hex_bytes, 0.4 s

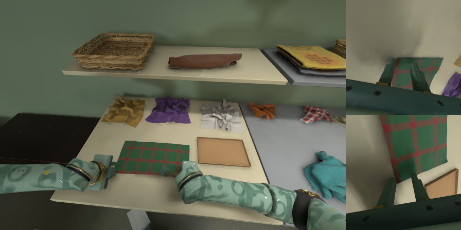R 55 561 205, 3 90 44, 8 -44 89, 33. L -249 564 231, 4 90 44, 8 -44 89, 33. Base. Head 6 46. Camera 1410, 0 72 70, 100 0 0

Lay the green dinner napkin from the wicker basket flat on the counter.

8028C16B39B37FD802AC38028AF6AF9A47FA7FCA65800800800800800
